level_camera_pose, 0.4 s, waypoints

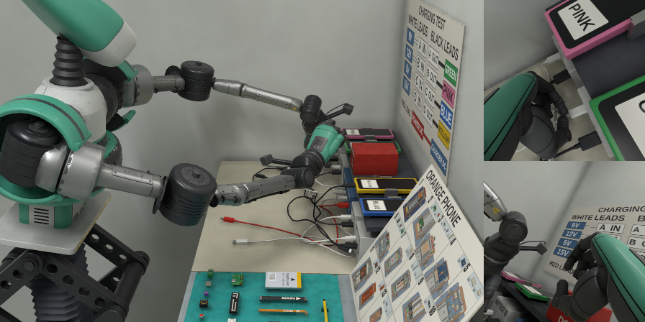R 223 526 1472, 46 40 80, 29 -91 29, 7, tips 17 31 106, 18 63 107, 6 43 74, -10 40 66, -21 39 60. L 246 678 1660, 23 95 -22, -6 -21 -98, 0, tips 14 -38 107, 19 -52 109, 7 -45 63, -10 -43 55, -22 -42 50. Base. Camera 714, -1 36 93, 100 2 0
R556631618546540580529409529007t500500500i500500500m500500500r500500500l500500500 L561670665523595478494479402000t500500500i500500500m500500500r500500500l500500500 B500500500

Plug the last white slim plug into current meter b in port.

R556632618546540580529409529007i500499500m500500501r500499500 L561669665523595478494479403000t506480486i505519485l501500501 B500500499
